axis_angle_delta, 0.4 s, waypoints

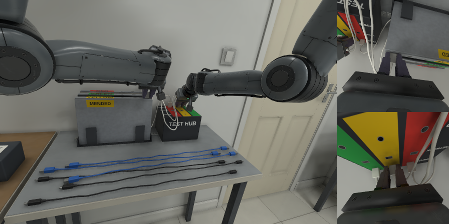R 616 -163 152, 71 0 -71, 0 100 0, 19. L 512 31 231, 70 -1 -72, 0 100 -1, 19. Base. Camera -144 156 405, 89 -30 -35, -29 -95 10

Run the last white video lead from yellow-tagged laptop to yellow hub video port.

right position: 0.0 0.0 0.1; rotation: 0.80 0.55 0.25 0.2; gripper: 3.4
left position: 0.0 0.0 0.1; rotation: 0.31 -0.85 0.43 0.1; gripper: 3.4
base: 0.0 0.0 0.0
